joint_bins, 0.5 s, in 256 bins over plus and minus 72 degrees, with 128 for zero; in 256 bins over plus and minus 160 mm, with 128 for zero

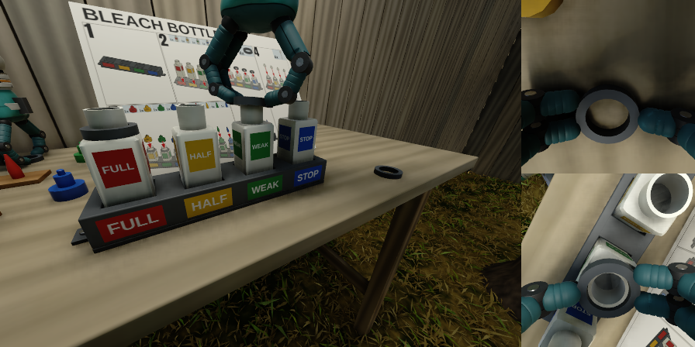R joints 131 45 -90 98 116 -76 13, 445 12 127, -12 10 -99, 45 89 3, 37, tips 0 -28 129, 12 25 130, -12 26 131. L joints 92 77 -76 56 -80 79 20, 578 516 0, -2 -1 -100, 94 35 -2, 40, tips 0 30 129, 12 -28 131, -12 -27 131. Torso joints 390. Base. Head 0 25. Camera 188 0 148, 91 0 -42, 0 -100 0

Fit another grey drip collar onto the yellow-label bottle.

132 127 123 132 123 131 133 45 128 128 128 128 128 128 128 128 128 128 128 128 128 128 128 128 45 128 123 127 128 131 127 128 131 127 128 128 128 128 128 128
